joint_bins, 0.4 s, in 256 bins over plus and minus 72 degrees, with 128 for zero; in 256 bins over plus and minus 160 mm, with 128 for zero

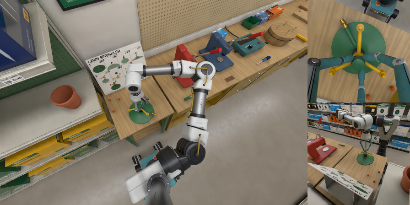R joints 118 44 -101 111 -73 90 166, 438 -112 119, 0 0 -100, 17 98 0, 25, tips 0 -20 199, 17 6 199, -12 15 198. Torso joints 304. Camera 93 -37 907, 37 -20 -91, -48 -88 0

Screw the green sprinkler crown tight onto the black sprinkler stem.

128 128 128 128 128 128 128 42 127 118 130 143 126 132 123 146 132 128
